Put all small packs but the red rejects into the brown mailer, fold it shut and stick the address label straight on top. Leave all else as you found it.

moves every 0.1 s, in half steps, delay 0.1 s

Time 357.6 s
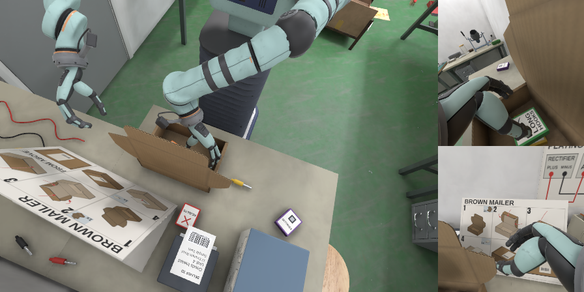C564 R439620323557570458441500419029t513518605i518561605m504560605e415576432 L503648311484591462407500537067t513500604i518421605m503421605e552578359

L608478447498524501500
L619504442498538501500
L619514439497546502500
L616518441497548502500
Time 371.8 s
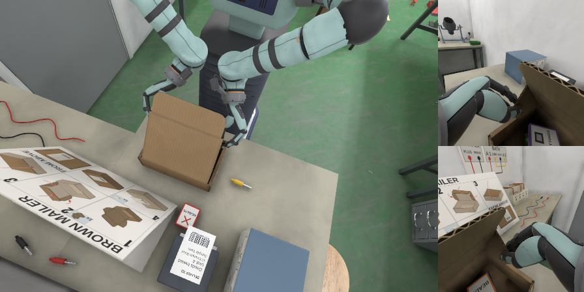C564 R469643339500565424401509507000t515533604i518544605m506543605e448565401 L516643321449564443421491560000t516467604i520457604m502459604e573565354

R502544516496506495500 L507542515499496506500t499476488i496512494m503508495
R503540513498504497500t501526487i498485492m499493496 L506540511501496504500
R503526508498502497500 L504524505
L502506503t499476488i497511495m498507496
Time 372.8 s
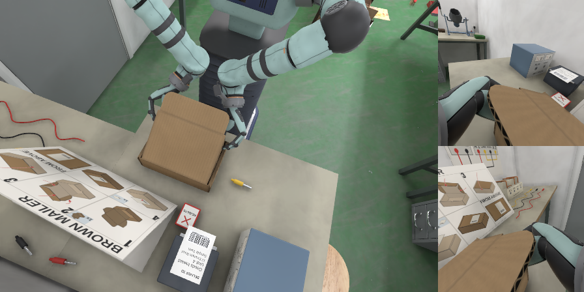C564 R469652342499561421401513511000t514533604i518544605m505544605e451571398 L518652323449561440419488557000t514467604i520457604m505457605e568570353

Rt500498500i501502500m501502500
Rt500498500m501503500
Rt500498500i501502500m501503500
Ri500502499m501503500
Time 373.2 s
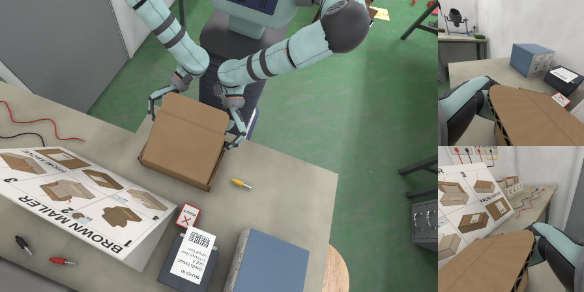C564 R469652342499561421401513511003t514530605i520546605m505546605e451571398 L518652323449561440419488557000t514467604i519457604m506457605e568570353

hold
Ri500501499m500501500
R500496503502500499500t500498500i500503500m500502500
R501486514508500491500t499495500i499506501m499506501
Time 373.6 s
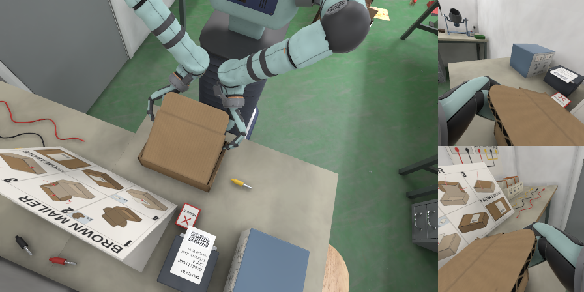C564 R469652342499562421401513511007t514529605i520548604m506549605e451571398 L518652323449561440419488557000t514468604i519457604m506457605e568570353

R502476529514502482500t499497500i498504501m498504500
R498470540511500474500t499493500i498508501m498508500 L500498503
R492468546504498466500t499493500i499508500m498508500
R490468553499496456500
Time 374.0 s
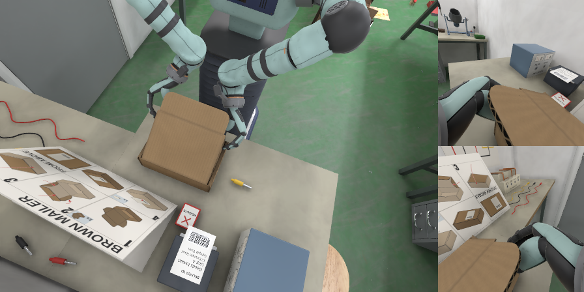C564 R470648347507567426404524513016t513524605i518553605m505554605e443566404 L518652323449561440419488557000t514468604i519457604m506457605e568570353

R493466553496496448500 Lt499476488m499510494
R521470537499502446500
R555476516505506444500t500499500
R576478500508508444500 Li497510496m497508496
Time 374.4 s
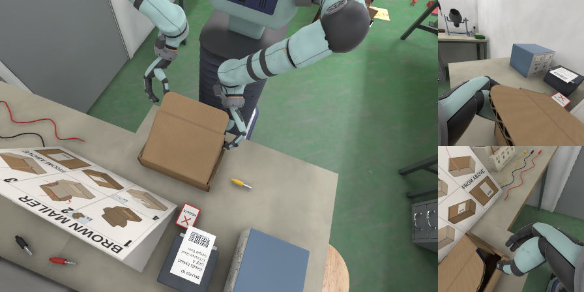C564 R471641357531558425419557511029t513519605i518560605m504561605e425566420 L518652324449561440419488557000t514468604i519458604m507457605e569570353

R578478493510510444500
R565480493513510445500
R549482495512510446500 Lm499510494
R529480495510510444500 Li500510495m499511493
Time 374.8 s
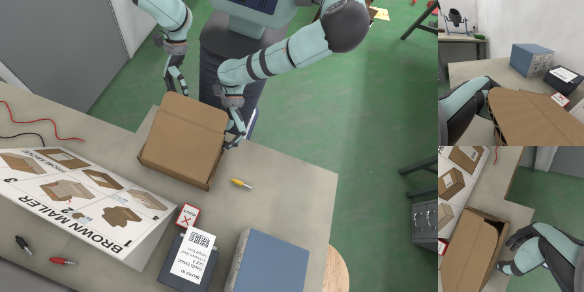C564 R487637356547547425450584522029t513518605i518560605m504561605e422573421 L518652324449561440419488557000t512468604i517457604m505457605e568570353

R514480495510510444500e470534533
R499480496510510444500 Lm498509494
R495482494512510446500t500503500i500498500m500497500 Lm499511493
R509492476508506458500t500506500i500496500m500495500
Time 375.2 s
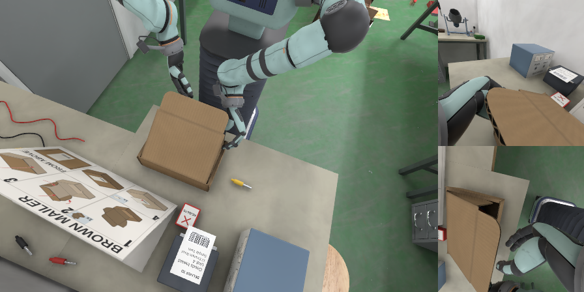C564 R491633355557531424491594532030t513518605i518560605m504561605e417580428 L518652323449561440419488557000t512468604i517458604m505457604e568570353

R527502457504500472500m500495500 Li500509496m498510495
R536508455501496484500t500505500i500496500m500494500 Lm499511494
R534508462498494494500t500504500i500496500m500494500 Lt500481492i500507497m499508495
R520504480t500505500i500496500m500494500 Lt500493498i499502499m500503499
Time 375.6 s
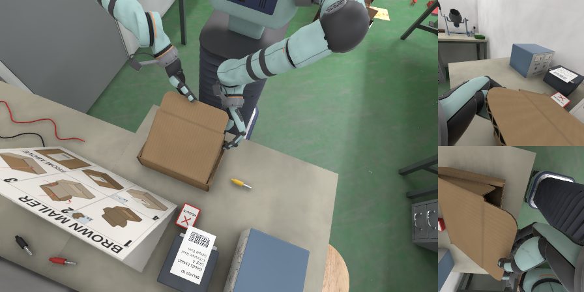C564 R495632347562520424513593536019t513524605i518556605m504555606e418588425 L518652324449561440419488557000t512468604i518458604m505457604e568570353

R506500495t500505500i500496500m500494500 Lt500501500i499499500m501499500
R501498502500500500500t500505500i500496500m500494500 Li500498500m501498500
Rt500505500i500496500m500494500 Lt500501499i500498500m501497500
Rt500505500i500496500m500494500 Lt500501499i500497500m501497500
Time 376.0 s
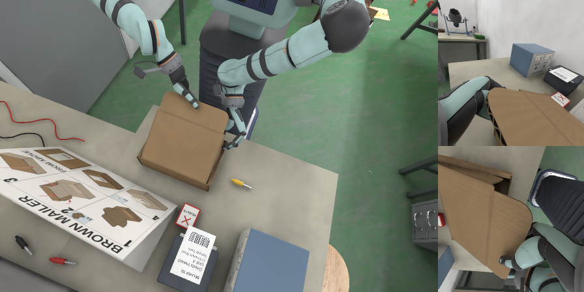C564 R497633344564520425513593535007t513530605i518551605m504547606e419589422 L518652324449562440419488557002t513470604i518456604m505456604e569570353

Rt500505499i500496500
Rt500501499i500495500m500497499 Lt499501500i499498500
Ri500495500m500499499 L504496505501500502500t500503500i499496500m500496500
Ri500495500 L510486513512500503500t500506501i500493501m499493501
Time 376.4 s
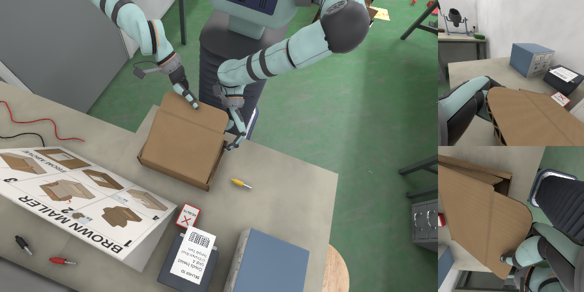C564 R497633344564520425513593535001t513531605i518546605m503544606e419589422 L518652324449562440419487557006t512472604i517454604m506453604e569570353

Rt500506498i499498499m500497499 L519476521522504506500t500503501i501495501m500495501
Rt501517494i499493496m500494497 L522476516522514503500t500507501i501491501m500491501
Rt503526489i498487493m501491496 L521480504519524498500t500511500i500487500m499487500
Rt503527487i499485492m501491495 L521488491514534492500t500516500i500483500m498483500
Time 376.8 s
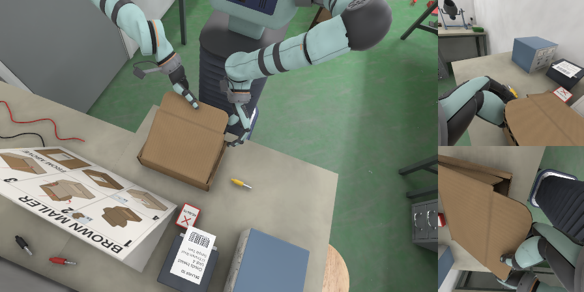C564 R497633344564519425513593535000t513532604i518544605m503542605e419589422 L521649327445568451422478559017t512476605i518447605m505447605e578566352

L521494481509542488500t500519500i500481500m498481500
Rm500490494 L520496477506546488500t500516500i500484500m499484500
L519496475504546489500
L512498476502546493500
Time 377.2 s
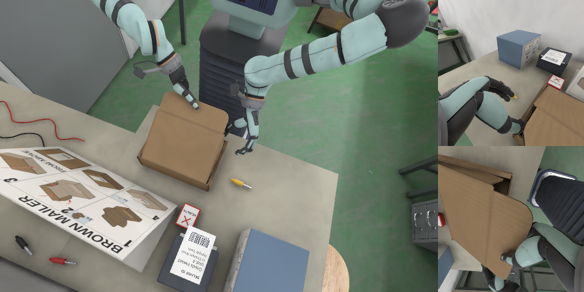C564 R497633344564520425513593535000t513533604i515543604m505542605e419589422 L525648324439575475441479578056t512495605i518426605m504426606e593564352

L503502478498548497500
L493506478493548500500
L485508477491546504500
Re500502500 L482506476489546506500e532546493
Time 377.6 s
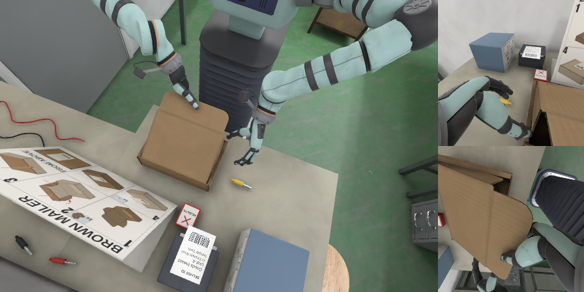C564 R497633344564520425513593535000t513533604i515543604m505542605e419589422 L525649319437578496472482594066t512500605i518422605m504421605e603566352

L482508476489548506500e532558493
L483508475488546507500e524550495
Rt502525487 L482506476489546509500e508542494
L481504479490542507500e495532494
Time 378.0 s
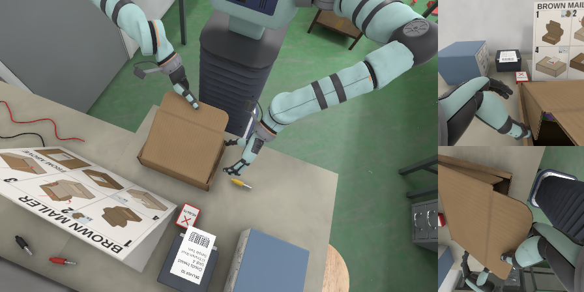C564 R497633344564520425513593535000t513533604i515543604m505542605e419590422 L521651314436576513508489599066t512500605i518422605m504421605e609575351

R502498503 L484506482492534506500e485520494
L490500490495518504500e486510495
hold
hold
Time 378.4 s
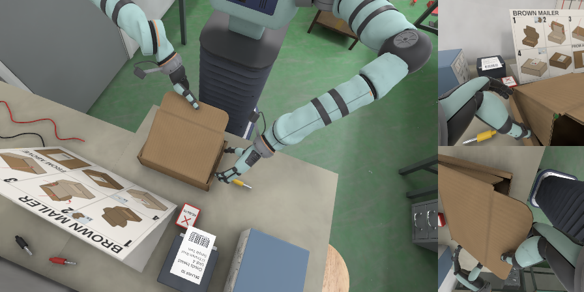C564 R497633344564520425513593535000t513533604i515543604m505542605e419589422 L517653310438574525532495594066t512500605i518422605m504421605e607579350

hold
Rt501525488m499489494 L493508508
R500496503497500500500 L486520511498498501500
R497494502487500503500 L489522509
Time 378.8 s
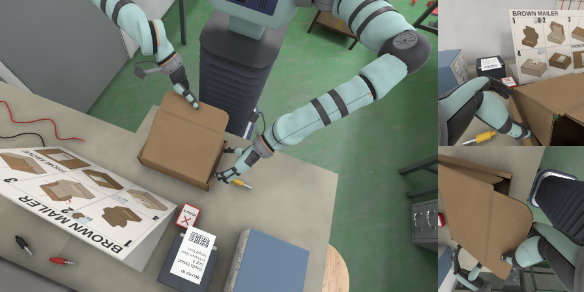C564 R497633344564519425513593535000t513533604i515543604m506542605e419589422 L516654311438574525532496595066t512500605i518422605m504421605e607583349

R494492502476500508500 L495518506
R493488500472500509500i501487494m498488493 Lt499499500e499522498
R490486497472500509500 Lt497499500
R491482492470500510500
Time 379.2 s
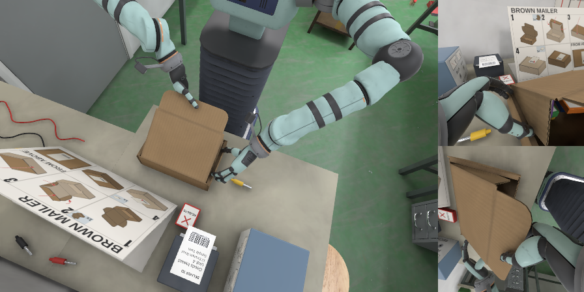C564 R496632343563511423508597521000t514533604i516543604m506542605e418589424 L516656311437574524532496595067t516501605i519421605m504421605e608585349

R489480486470500510500t499526487i499488494m499491494 Lt495498499i497500500
R489482483470500510500 Lt494498499
R489486483470500510500 Lt493498500
R489494486469500509500t497526487i502485492 L498510501t493498500i496501500
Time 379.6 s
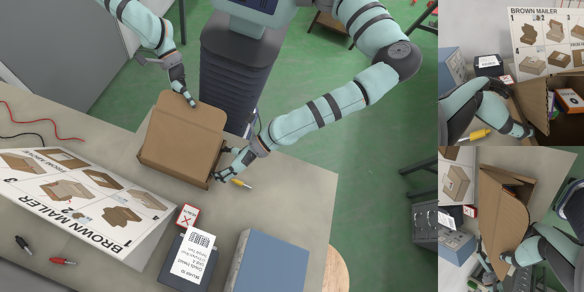C564 R495628341563500423499600500000t516533604i515544604m505541604e417591425 L516656311437574524532497595068t516501604i519421605m504421605e608586349

R491502489469502509500e496542511 Lt492497500
R493508490469502509500
R492512493469502509500t496525487i501485493m499490495 Lt491497500i496501501
R496516495469502509500e505600524 Lt491497500
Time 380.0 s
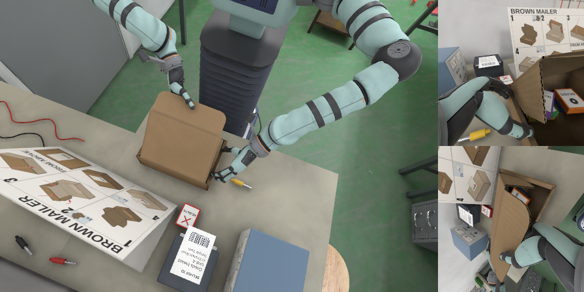C564 R494628339564489424491597479000t516533604i516544604m506541604e417598426 L515656311437574524532497595068t515501604i519421605m504421605e608586349

R499518496469502509500e522654539 Lt490497500
R498522494466502508500t496526487i501486493m500495497e550688555
R494524489467502510500m501497498e576684563 Lt490496500
R492526486469502509500e584646557
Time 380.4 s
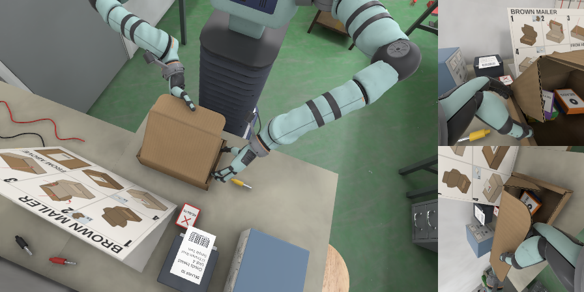C564 R494631339566477428484589457000t515532604i515543604m503539604e422626433 L515656312437574523531497595067t514501604i518421606m504421605e608586349

R492528483469504509500e574600544 Lt493497500i498498500
R489530479469504509500t496526487i501488494m500494497e557566529 Lt497494500i499501500m500502500
R487530473472502509500e545544516 Lt498489500i500504500m500504500
R486528468472502509500e537530502 Lt498485500i499508500m500505500
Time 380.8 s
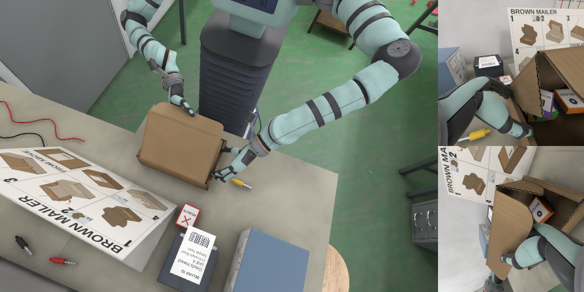C564 R493636336568467434477575438000t513532604i516543604m504541604e436649442 L515656312437574523531497595066t515500605i518421606m504422605e608586349

R486524465473502508500t499526487i502487494e528516494 Lt498486500i499508500
R489516476484502505500e517508492 Lt497492500i498506500m500501500
R497506492498502501500t501520491i501490495m501492496e509504498 Lt496498500m500498500
R503498510515500496500t501507498i499498499m500497499e504508509 Lt495501500i498503500
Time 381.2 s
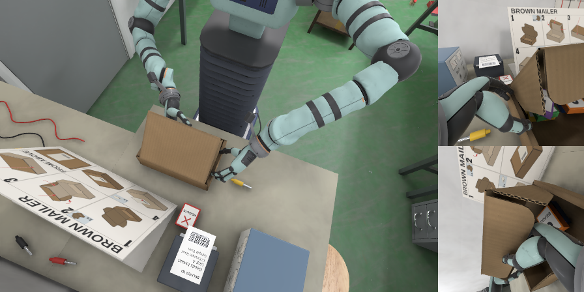C564 R491640330570460441472561426000t509532604i517541603m503544606e442652441 L515656311437574523531497595057t518493605i520422606m504426605e608586349

R508492524527500492500t501500500i498501500m500499500e503508513 Lt495502500i498502500m500497500
R509488528534500489500t501500500i500502500m500501500e500504510 Lt495503500i498501500
R508486527535500486500t501500500i499502500
R507482522536502485500t500500499i499503500m500503499 Lt495504500i498500500m500499500
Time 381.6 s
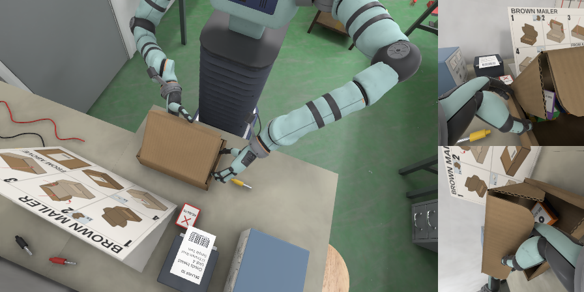C564 R492639334568467434476575438001t510529605i515542603m503543606e442653444 L515656311437574523531497595059t518494605i520422605m504423605e608586349

R504480522538504484500t500500499
R505482524539508482500t501494499i500509501m500510500
R511486527541508481500t502487499i501515501m500511500
R517488532545510480500t502487500i501514501m500514500 Lt495505500
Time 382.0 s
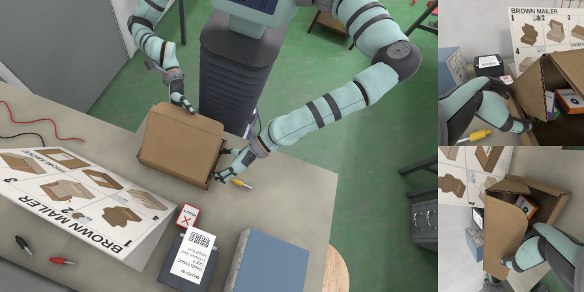C564 R493636339562479424485591462006t510528604i514546604m503547605e440652442 L515656311437574523532497595059t518494605i520423605m504422605e608586349

R520488535548512481500t502499501i502504501m500503500 Lm500499500
R517480529550510480500t501499501i503504501m500505500e479456453
R513470520551510481500t501495501i502508501m500508500e461426439
R507462512555512483500t500492500i502510500m500510500e465414431
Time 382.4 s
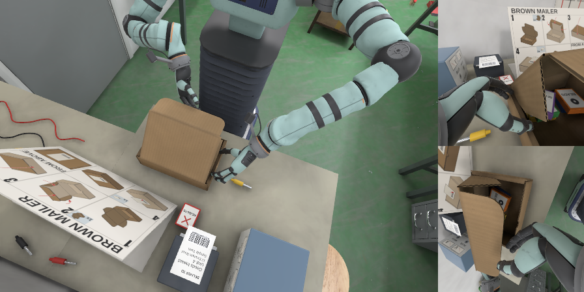C564 R497634346553498415499600497025t512519605i516557605m503557605e438646435 L515656311437574523531497595061t518495605i520422605m504422605e608586349

R502456503558512483500t500500499i501501500m501500500e485420428
R503452490558512483500t500498500i501502500m500502500
R504450479558510483500t500497500i500503500m500503500
R506452468556510487500t500495500
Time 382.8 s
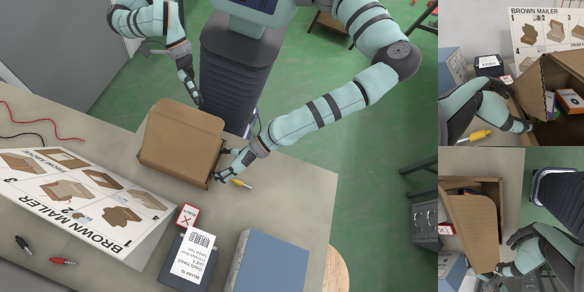C564 R497626346546527415515592538035t513515604i518563605m504563605e434628420 L515656311437574523531497595061t518495605i520423605m504422605e608586349

R504458459553510490500 Li498499500
R501470452544510492500
R498482451534508494500
R498492471519504498500
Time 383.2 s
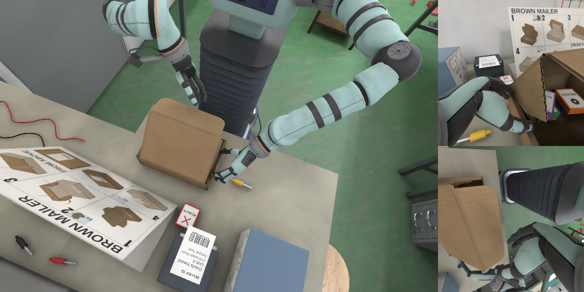C564 R498619338544555429526568568044t512511604i518568605m503568606e440612405 L515656311437574523531497595061t518496605i520423605m504422605e608586349

R498496491
R497498500500502500500
hold
R498502501
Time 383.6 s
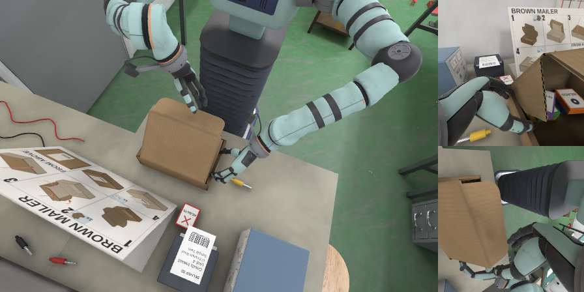C564 R498618334543560433528561574045t512510604i518568605m503568606e443608402 L516656311437574523531497595061t519496605i520423605m504422605e608586349

R494518499
R490536500
R495540506e500532510
R503538513502500499500e503534510
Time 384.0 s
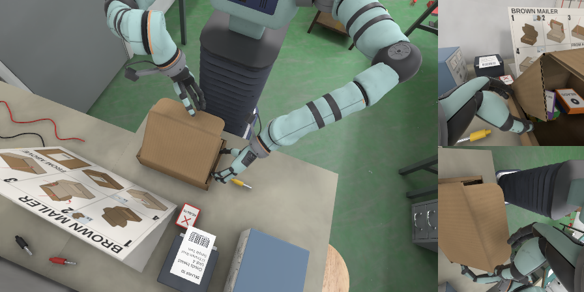C564 R497622334543560433529561574045t512510604i518568605m503568606e443610403 L516656311437574523531497595061t519496605i520422605m504422605e608586349

R504536515e501530512
R504538512503500500500e500528510
R502540506506500498500
R500540500508500497500i500502500
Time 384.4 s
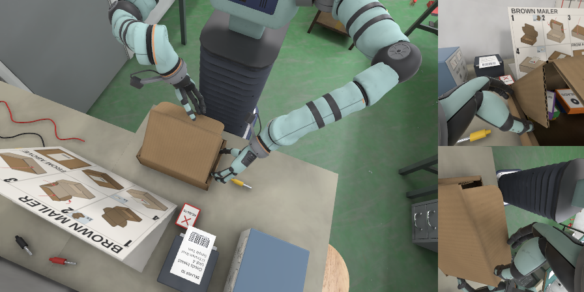C564 R498631337543561434529560574044t512510604i517567605m503568606e443617406 L516656311437574523531497595061t519496605i520422605m504422605e608586349

R497538492508500497500
R493538488508500497500i501502500
R492538483
R492534483t502502500
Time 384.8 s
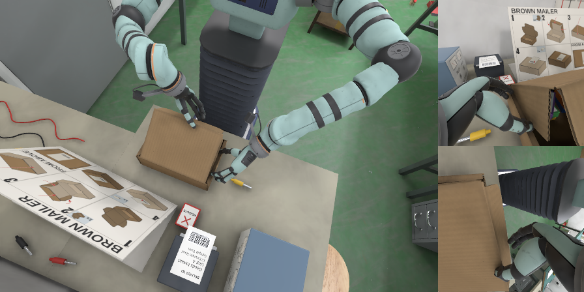C564 R497640335545564437531555578047t511509604i517570605m503568606e444621406 L516656311437574523531497595061t519496605i520422605m504422605e608586349

R494524489t503503500
Rt504511500i500496500m500498499
Rt506519500i500492500m500495499
Rt506527498i500488499m500493499
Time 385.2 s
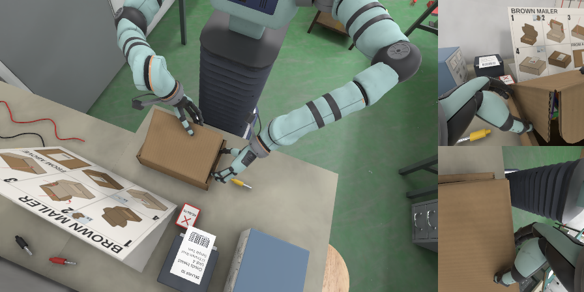C564 R496644333545563437531555578052t508503604i518569605m503568605e445621406 L516656311437574523531497595061t518496605i520422605m504422605e608587349

Rt507528497m500494499
Rt507524498i500491499m500497500
Rt507519499i500496500m500501500
Rt508516500i500499500
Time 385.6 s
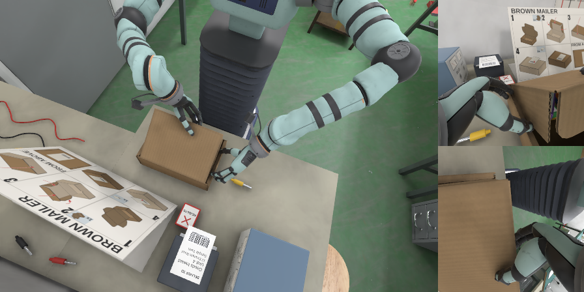C564 R496644333545563437531555577043t507506604i517563605m503561604e445621406 L515656311437574523531497595062t518496605i520422605m504422605e608587349

R501508502t508512500i500503500m500504500
R500520500501500502500t508510500
R500530500t505507500
R502526499504500499500t500501500i500498500m500499500
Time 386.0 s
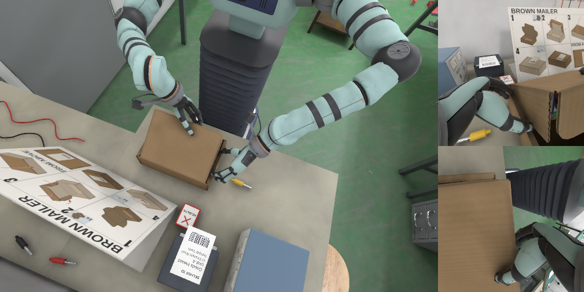C564 R496645333545563437530556577046t509506604i517566605m503564604e445622406 L515656311437574523531497595062t518496605i520422605m504422605e608587349

R501512502510500497500t497496500
R501506504514500495500t498495500i500496500m500499500
R501502504514500495500t499497500i500498500m500501500
R504500505514500495500t501498500i500501500m500503500
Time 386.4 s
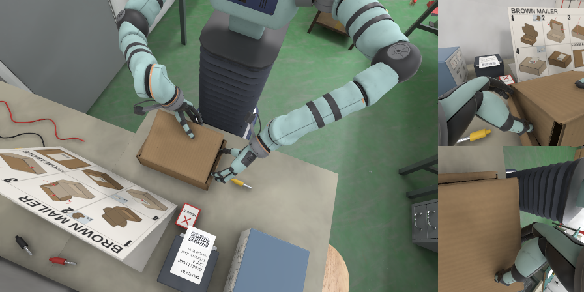C564 R496649334546566441532550581049t507504604i517567605m503564604e446623406 L516656311437574523531497595062t518496605i520422605m504422605e608587349

R503500508514500495500t501497500i500503500m500505500
R505506514514500495500t501497500
R507514520510500497500m500502500
R509524521498500501500t502499500 Li498500500
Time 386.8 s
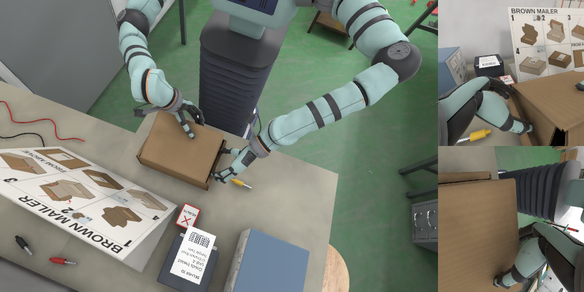C564 R497650336549570448534540585057t507499604i517570605m503568604e447622405 L516656311437574523531497595062t518496605i520422605m504422605e608587349

R509530521488500504500e498538524 Lt495502499
R506528518485500507500t506504501i501499500m500500501e498536524
R504522512485498507500t505509502i501496500m500499501e497526520
R503520508488498504500t504511502 Lt495501500
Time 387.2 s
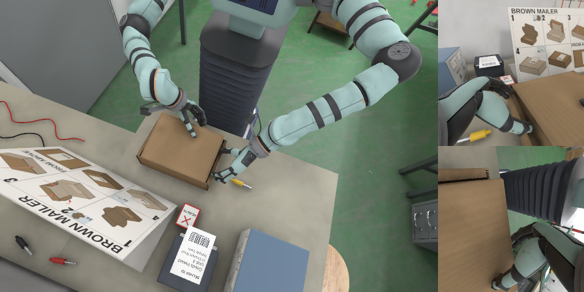C564 R499656340547568443533546582061t508496603i517571605m503569605e446629410 L516656311437574523531497595063t518497605i520423605m504422605e608587349

R502518506491500502500i500496500
R501514504496500501500t503511501i500497500m500498500 Lt495502500
R500512503498500501500
Rt503508501
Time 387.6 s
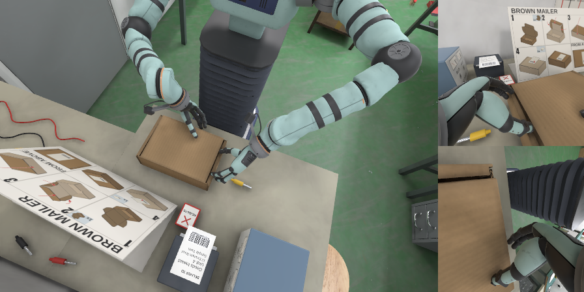C564 R499660341546565439531553579055t510499604i518567605m503567605e446633413 L516656311437574523531497595063t518497605i520422605m504422605e608586349

Rt503507501i500501500
Rt504506501m500501500
Rt504505501i500502500
Rt503504501
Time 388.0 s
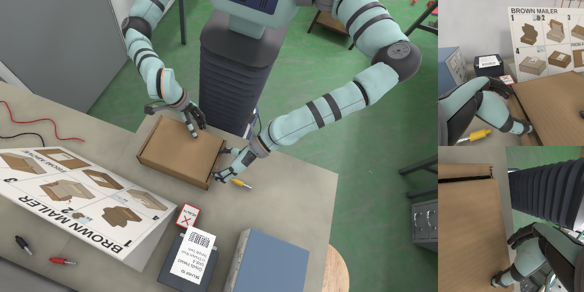C564 R499661341545564438531554579056t509498604i517567605m503566605e446633413 L516656311437574523531497595063t518497605i520422605m504422605e608586349

R498498504498500501500t503507501i500499500
R502486519488500504500t503510501i500497500m500499499
R503476533478498507500
R502482539470498510500t502508500i500499500m500501500
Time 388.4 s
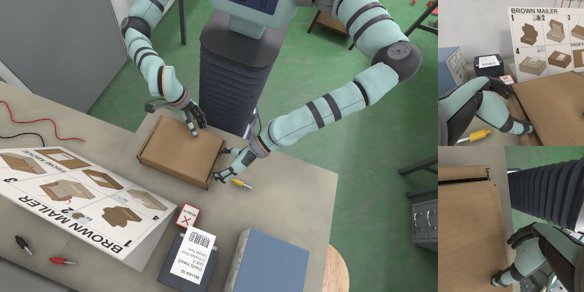C564 R500660342544563436530557576053t511501605i517567605m503567605e444634415 L515656311437574523531497595063t518497605i520423605m504422605e608586349

R502496539467498510500t501506500i500499500
R502500529473498508500t501501500i500505500m500504501
hold
hold
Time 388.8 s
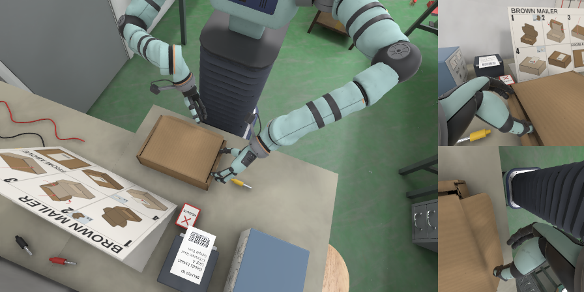C564 R500657350541550424524575562045t513509605i517566605m503568605e439639424 L516656311437574523531497595063t518497605i520422605m504422605e608586349

R500498500500500500500 L500498500500500500500
hold
hold
hold
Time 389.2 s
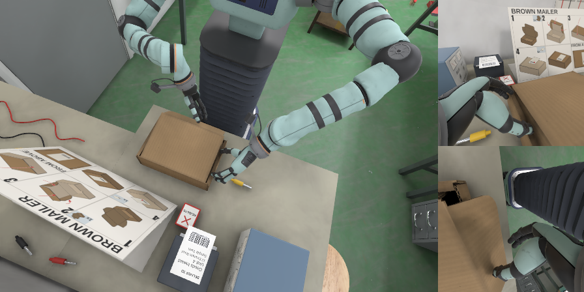C564 R500658350541549423523576561049t513508605i517570605m503570606e439639425 L515656311436574523532497595064t516499605i519423605m504422605e608586349

hold
R502504526476498508500e477506530 L499508506502500499500
R505506546457496513500e467518558 L499512508502500496500
R504502535469496509500 L499512508
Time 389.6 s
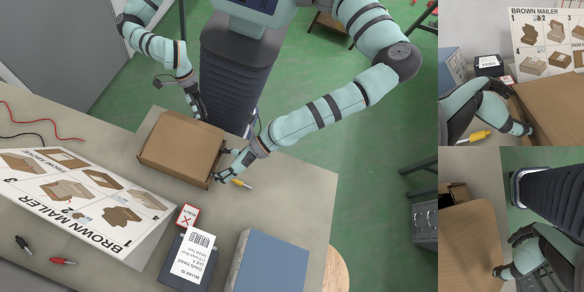C564 R500658353539542418519584551049t513508605i517570605m503570606e437640427 L515656311437574524531497595064t517498605i520422605m504422605e608586349

R500500510
hold
hold
hold
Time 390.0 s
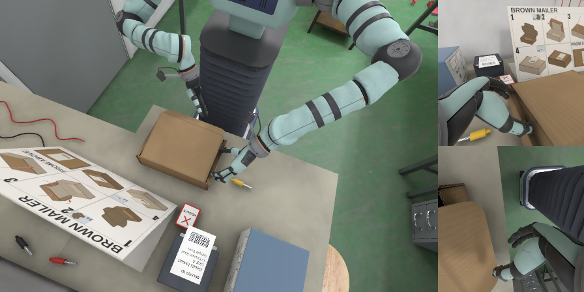C564 R501658356539535415516588544049t513508605i517570605m503570606e435642433 L515656311437574524531496595064t517498605i520422605m504422605e608586349

hold
R498498501 L498512504
R497498500
hold
hold
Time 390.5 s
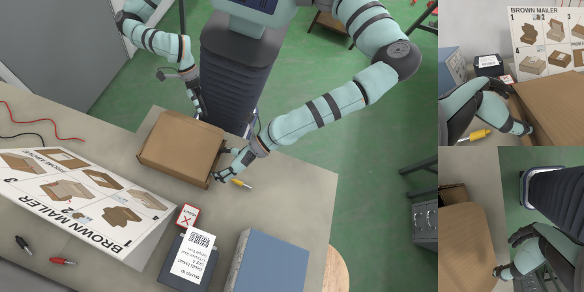C564 R500658356539535415517588544049t513508605i517570605m503570606e435642433 L515656311437574524531497595064t518498605i521422605m504422605e608586349

hold
R487500503481490505500t500504500i500495500m500495500
R474500505463480508500
R468500504454476510500i500495500m500495500
R467500503453474511500t500504500i500495500m500496500
